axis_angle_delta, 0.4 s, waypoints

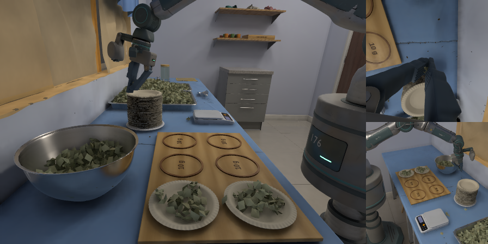R 764 -228 196, 25 6 -97, 88 -44 20, 0. Base. Camera 617 531 342, -6 -94 -33, -100 5 3

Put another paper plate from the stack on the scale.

position: 1.2 -6.7 0.6; rotation: -0.88 0.37 0.29 7.0
base: 0.0 0.0 0.0
